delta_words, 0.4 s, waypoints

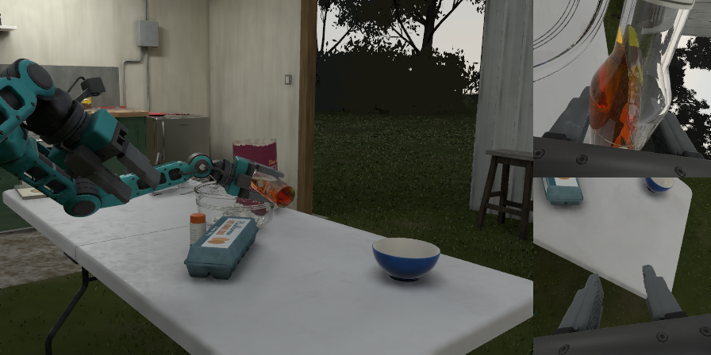R -193 154 770, 56 68 47, 83 -47 -31, 48. L 22 276 1363, 92 31 25, 33 -94 -3, 64. Camera 434, 0 18 98, 100 -1 0

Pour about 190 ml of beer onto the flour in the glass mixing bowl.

R right 0 L up 6 near 2 tipnear 7 tipright 5 close 10
